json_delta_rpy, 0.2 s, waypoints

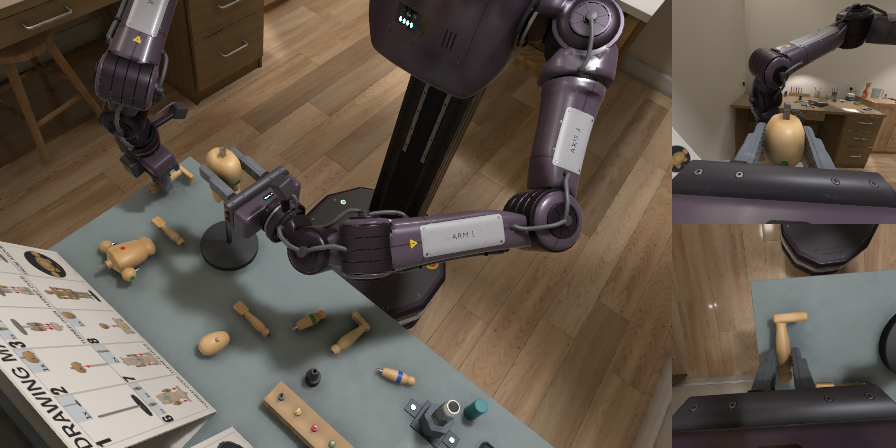R 536 -290 32, -16 1 -99, 3 100 0, 19. L 542 -104 235, -10 -100 0, -100 10 0, 46. Base. Camera 887 284 827, -52 -26 -81, -60 79 13

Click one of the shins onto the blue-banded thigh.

{"right": {"position": {"x": 0.7, "y": 11.5, "z": 18.7}, "rotation": {"roll": 4.5, "pitch": -5.0, "yaw": 4.9}, "grip": 0.00}, "left": {"position": {"x": -0.4, "y": 0.3, "z": -0.1}, "grip": 0.33}}
